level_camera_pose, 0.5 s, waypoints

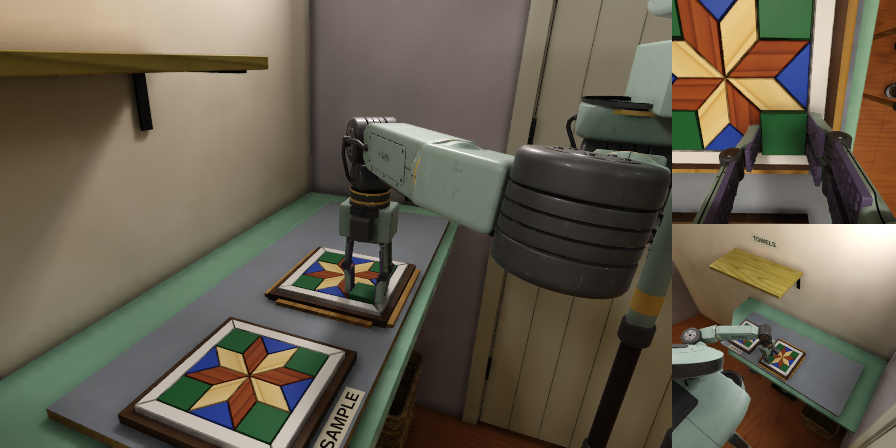R 56 357 624, 0 100 0, 93 0 -38, 44. Base. Camera 1164, 1 37 93, 100 -2 0
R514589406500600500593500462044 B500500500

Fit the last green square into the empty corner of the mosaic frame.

R514589406500600500593500462059
